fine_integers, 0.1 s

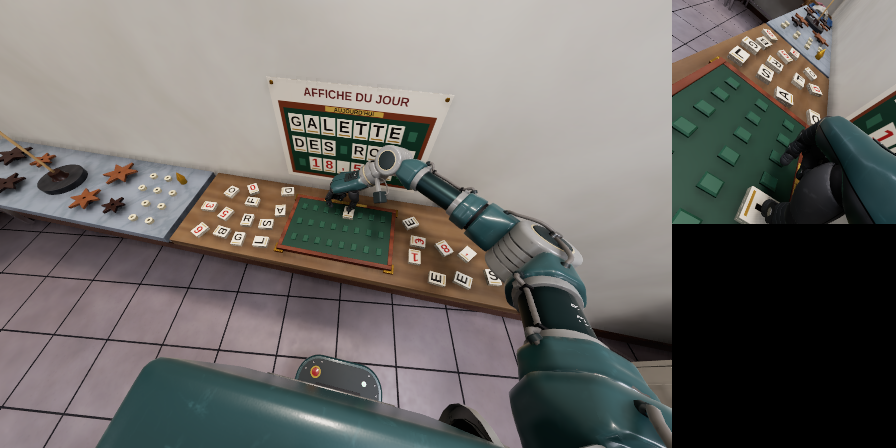R 552 92 925, -1 12 -99, -2 99 12, 25, tips 15 19 125, 15 75 125, 6 43 74, -10 40 66, -22 39 60. Base. Camera 122 12 1465, 55 12 -82, 21 -98 0
55236,9153,92509,248,-31285,-1846,2537,1489,1874,12499,1513,7477,12537,630,4345,7404,-1009,3994,6598,-2164,3861,5954,0,0,0

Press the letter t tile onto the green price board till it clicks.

55425,7302,93581,1116,-31602,-2140,3383,1435,1268,12511,1513,7977,12537,628,4369,7378,-1012,3993,6566,-2100,3874,5887,11,17,10
